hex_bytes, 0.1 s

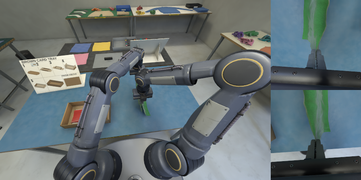R 40 549 334, 0 100 1, 99 0 13, 2. L 12 549 541, 0 100 0, -99 0 -13, 2. Base. Camera 736, 0 78 62, 100 0 0

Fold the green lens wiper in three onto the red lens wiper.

7EC8037637F58007E3FFF81A80B7607FF8007E4F3F800800800
